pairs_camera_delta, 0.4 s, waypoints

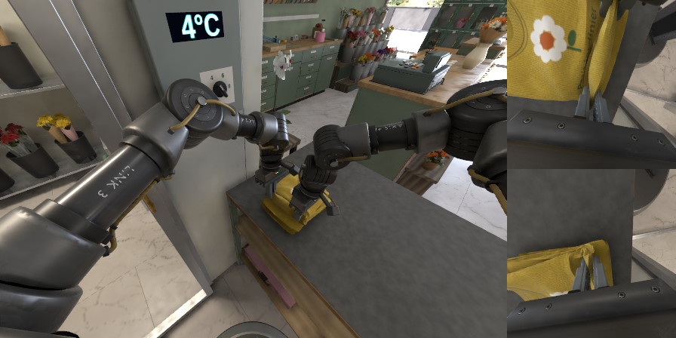R 154 157 612, -9 75 66, -73 40 -55, 8. L 66 93 680, 5 84 55, -73 41 -55, 8. Base. Camera 1399, 0 -73 -68

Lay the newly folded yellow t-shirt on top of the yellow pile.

R: position x=-1 y=-3 z=-4 rotation rx=-0.8 ry=-0.6 rz=+0.6 grip=-2 | L: position x=-1 y=-3 z=-3 rotation rx=-0.8 ry=-0.8 rz=+0.8 grip=-1 | base forward=+0 left=+0 turn_left=+0.0
